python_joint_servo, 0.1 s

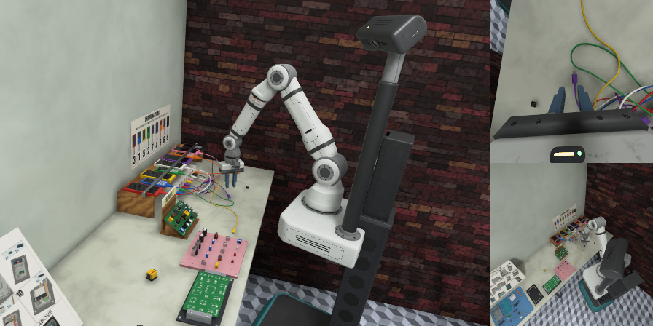R joints 3 35 119 -8 28 -137, 507 -39 867, -3 -6 -100, 63 78 -7, 24. Torso joints 532. Base. Camera -156 1207 1549, 40 -84 -37, -87 -47 12
arm.servo_j([0.056, 0.613, 2.081, -0.133, 0.481, -2.399])
arm.gripper.move(0.024)
torso.move(0.532)
base.move(0.000, 0.000, 0.000)

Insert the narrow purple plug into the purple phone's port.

arm.servo_j([0.108, 0.634, 2.032, 0.111, 0.578, -2.642])
